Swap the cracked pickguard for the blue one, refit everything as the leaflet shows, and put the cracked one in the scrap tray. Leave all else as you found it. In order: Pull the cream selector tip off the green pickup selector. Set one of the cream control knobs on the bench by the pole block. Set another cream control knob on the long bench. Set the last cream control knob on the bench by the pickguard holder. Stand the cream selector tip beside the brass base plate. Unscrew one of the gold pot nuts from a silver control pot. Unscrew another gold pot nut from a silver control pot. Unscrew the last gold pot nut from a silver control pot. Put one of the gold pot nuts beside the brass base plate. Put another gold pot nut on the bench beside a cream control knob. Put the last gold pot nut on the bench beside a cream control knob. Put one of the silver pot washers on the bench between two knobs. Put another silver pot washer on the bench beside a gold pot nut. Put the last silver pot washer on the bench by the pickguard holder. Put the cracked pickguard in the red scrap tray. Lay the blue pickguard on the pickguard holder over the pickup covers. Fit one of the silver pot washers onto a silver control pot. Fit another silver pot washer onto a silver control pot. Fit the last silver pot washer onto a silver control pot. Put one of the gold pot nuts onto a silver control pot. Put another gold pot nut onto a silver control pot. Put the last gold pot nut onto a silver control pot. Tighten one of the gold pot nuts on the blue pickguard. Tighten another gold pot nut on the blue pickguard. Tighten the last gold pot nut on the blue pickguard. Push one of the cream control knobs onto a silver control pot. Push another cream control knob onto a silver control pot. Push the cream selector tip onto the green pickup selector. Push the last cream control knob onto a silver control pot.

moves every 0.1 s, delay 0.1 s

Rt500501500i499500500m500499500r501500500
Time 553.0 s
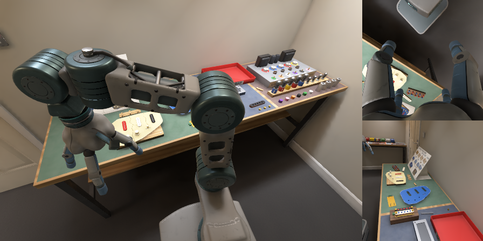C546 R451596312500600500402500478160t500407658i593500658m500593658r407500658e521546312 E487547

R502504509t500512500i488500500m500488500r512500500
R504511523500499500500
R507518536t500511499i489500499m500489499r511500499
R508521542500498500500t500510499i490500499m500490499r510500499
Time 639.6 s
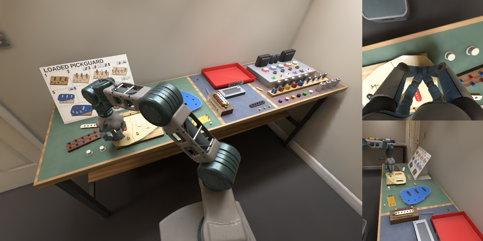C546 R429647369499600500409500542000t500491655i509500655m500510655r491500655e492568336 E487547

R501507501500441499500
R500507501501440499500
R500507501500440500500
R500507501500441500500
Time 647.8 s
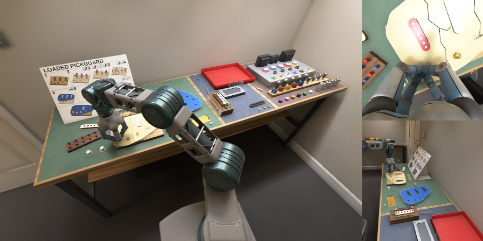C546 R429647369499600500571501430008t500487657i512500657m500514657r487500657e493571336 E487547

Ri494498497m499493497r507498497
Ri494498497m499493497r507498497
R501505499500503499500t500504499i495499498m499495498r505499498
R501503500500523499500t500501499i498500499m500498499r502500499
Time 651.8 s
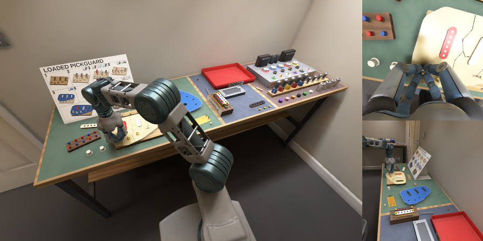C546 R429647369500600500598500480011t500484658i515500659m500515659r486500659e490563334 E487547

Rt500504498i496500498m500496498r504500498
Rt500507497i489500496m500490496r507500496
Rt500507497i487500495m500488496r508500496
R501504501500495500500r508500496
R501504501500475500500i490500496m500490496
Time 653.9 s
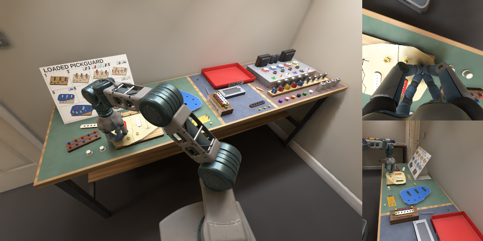C546 R429646369499600500401500489008t500486657i513500658m500513658r488500657e492568336 E487547

R501505500500440499500
R501505500500440499500e501507501
R501505500500440499500
R501506500500440500500
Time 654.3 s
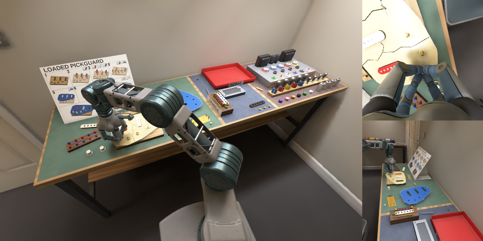C546 R429646369500600500445500416007t500487657i512500657m500513658r488500657e492569336 E487547

R501506500500440499500
R501506500500440499500
R500506500500440499500
R501507500500439499500t500503499r507500497e500507501
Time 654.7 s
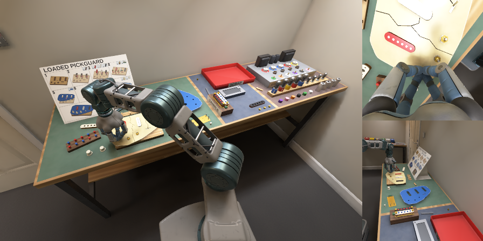C546 R429646369500600500519500402002t500489656i510500656m500510656r489500657e492569336 E487547

R501507500500443499500t500504498i492500496m500493497r508500496
R501507501499464500500
hold
R500507500r504500498
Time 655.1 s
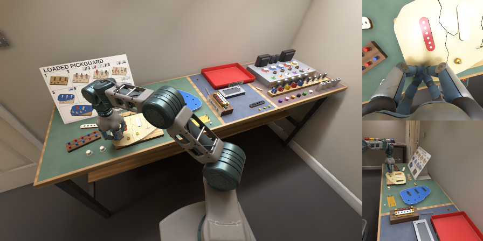C546 R429646369499600500574500433002t500489656i510500656m500510656r491500655e493571337 E487547

R500507500500499499500
hold
hold
R500505500500524499500t500503499i494500498m500495498r503500499
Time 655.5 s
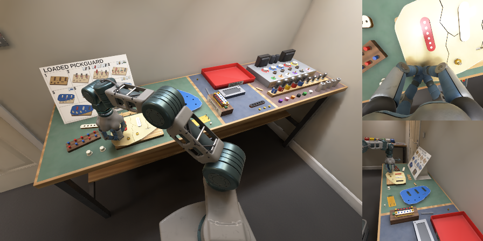C546 R429646369499600500574500433002t500489656i510500656m500510656r491500655e493571337 E487547

R500503500500548499500t500501499i498500499m500498499r501500499
R500503500500557500500t500499500i501500500m500501500r499500500
R500503501500559500500t500497500i503500500m500503500r496500500
R500503501500559500500t500495500i505500500m500505500r494500500e500501500
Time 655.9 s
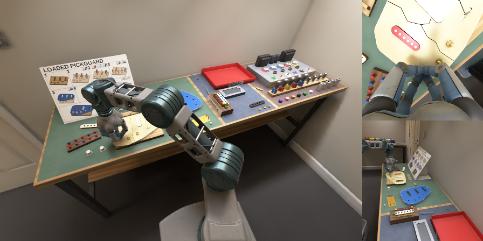C546 R429646369500600500505500400005t500488656i511500657m500511656r489500656e492569336 E487547

R500503500500559500500t500492500i508500500m500509500r492500500
R501502500500559500500t500492501i509500501m500510501r491500501
R500502500499559500500t500496501i508500501r491500502
R500500500499559500500i503500501m500502501r496500502
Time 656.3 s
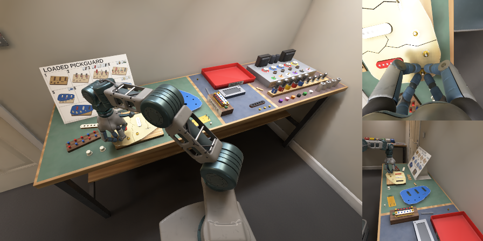C546 R429647369500600500426500433022t500479657i520500657m500521657r480500657e492569336 E487547

R500500500500559500500t500501501r500500501
R500500500500558500500i499500500e499500500
R500500500500558500500i499500500
R501500501500559500500
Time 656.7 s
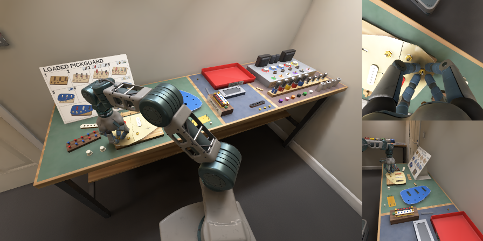C546 R429646369500600500401500515021t500480658i521500657m500520657r480500658e492568335 E487547

R500500500500559500500
R500500499499558500500
R500500500499558500500
R500500500500559500500e500499500
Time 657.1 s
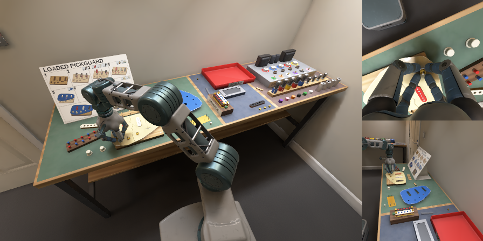C546 R429646369500600500448500586021t500480658i520500657m500520657r480500657e491566335 E487547

R500500500500559500500
R501500500500559500500
R500500500500559500500
R500500500501559500500
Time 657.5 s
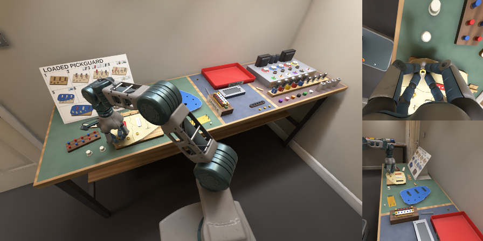C546 R429647369500600500534500594021t500480658i520500657m500520657r480500657e491565335 E487547

R500500500500558500500e500498499
R500500500500558500500
R500500500500559500500
R500501500500559500500
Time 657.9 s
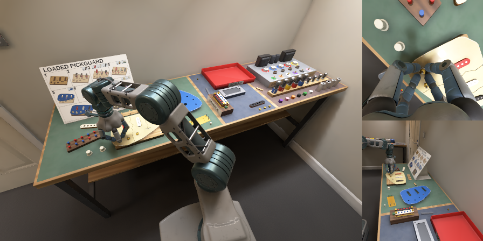C546 R429647369500600500594500533021t500480658i520500657m500520657r480500657e490564334 E487547

R500503500500554500500e500500500
R501503500500534500500
R501503500t500499500
R500503500500502499500
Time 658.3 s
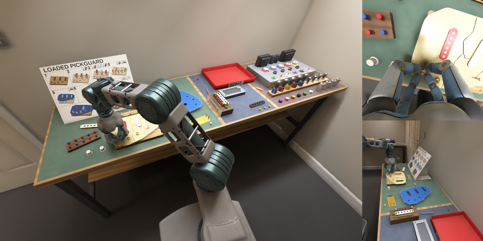C546 R429647369500600500598500482020t500481657i520500657m500520657r480500657e490564334 E487547

hold
hold
Rt500504500i496500500m500496500r504500500
hold
Rt500504500i496500500m500496500r505500500
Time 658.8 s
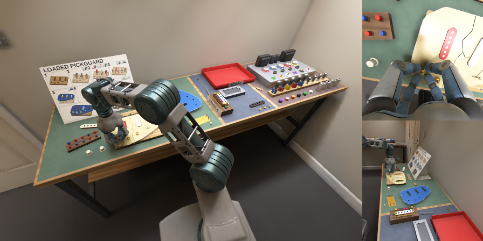C546 R429647369500600500598500481017t500482657i518500657m500518657r482500657e490564334 E487547

Rt500504500i496500500m500496500r505500500
R501503500t500504500i496500500m500496500
Rt500501499i499500499m500498499r502500499
Rt500503498i494500497m500494497r506500497
Rt500505497i491500495m500491495r509500495
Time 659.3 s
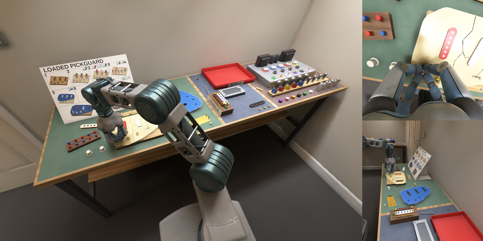C546 R429647369500600500598500481011t500485657i516500657m500515657r485500657e490564334 E487547

R501503500500495500500
R501503500500475500500r508500496
R501503500500453500500m500493496
R501503500500442500500
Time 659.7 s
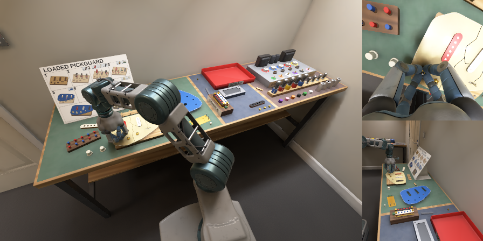C546 R429647369500600500599500516010t500486657i515500657m500514657r486500657e490564334 E487547

R501503500500440500500
R501503500500440499500
R500503500500440499500e501507502
R500503500500440499500
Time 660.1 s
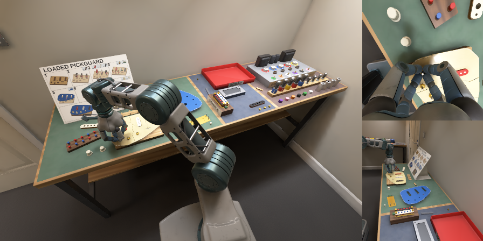C546 R429647369500600500550500586010t500486657i515500657m500515656r486500657e491565335 E487547

R501503501500440500500
R501503500500440500500
R501503500500440500500
R500503500500440499500
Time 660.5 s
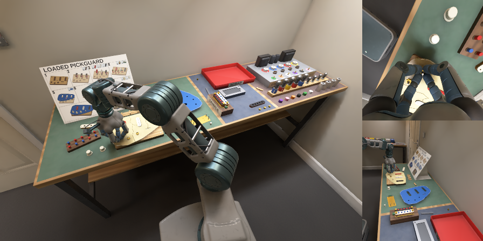C546 R429647369499600500465499594010t500486657i515500657m500515656r486500657e491566335 E487547

R500503500500440499500
R500503500500440499500e501506501
R501503500500439500500
R501503500500439500500
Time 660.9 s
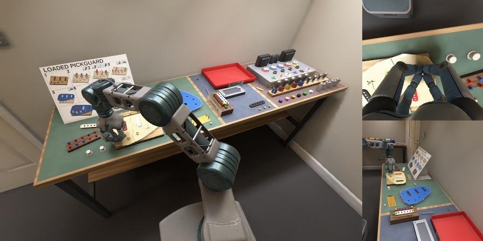C546 R429647369499600500405499532010t500486657i515500657m500515656r486500657e492567336 E487547

R500503500500440499500
R500503500500440499500
R500503500500440500500e501506502
R501503500500440500500
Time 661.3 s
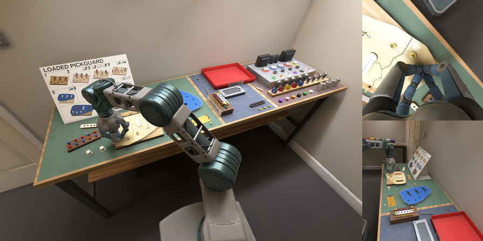C546 R429647369500600500415500447010t500486657i515500657m500515656r486500657e492569336 E487547

R501503500500440499500
R500503500500440499500
R500503500500440500500
R501503500500440500500
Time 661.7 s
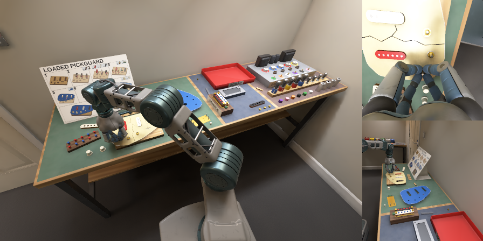C546 R429647369500600500487500401010t500486657i515500657m500515656r486500657e492570336 E487547

R500503500500440500500e501505501
R500503500500440500500
R501503500500444500500
R501503499500464500500
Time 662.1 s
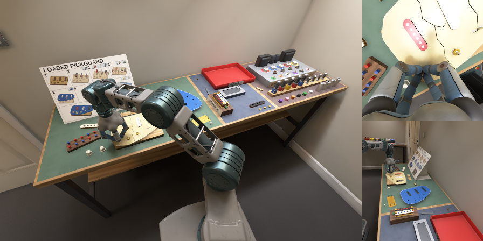C546 R429647369500600500566500425010t500486657i515500657m500515656r486500657e493571336 E487547

hold
hold
R500503500500499499500
hold
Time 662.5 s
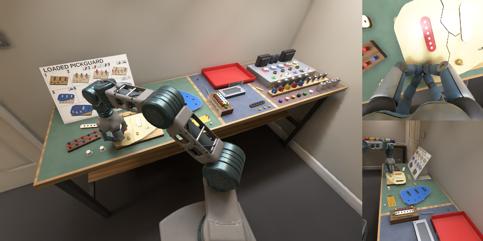C546 R429647369500600500574500433010t500486657i515500657m500515656r486500657e493571336 E487547

hold
R501501500500524500500t500503498i494500497m500495498r506500497
R501499500500548500500t500501499i498500499m500498499r502500499
R500499500500557500500t500499500i501500500m500501500r499500500e500500500
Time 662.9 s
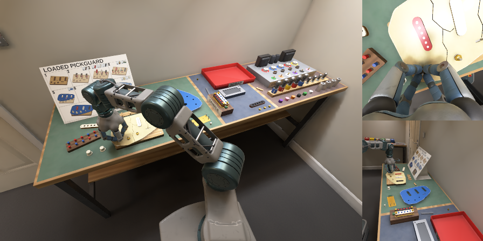C546 R429647369500600500547500412010t500486657i515500657m500515657r485500657e493570336 E487547

R500499500500559500500t500497500i503500500m500503500r497500500
R501499500500559500500t500497500i503500500m500503500r497500500
R500500499500559500500
R500500500500559500500t500498500i502500500r498500500
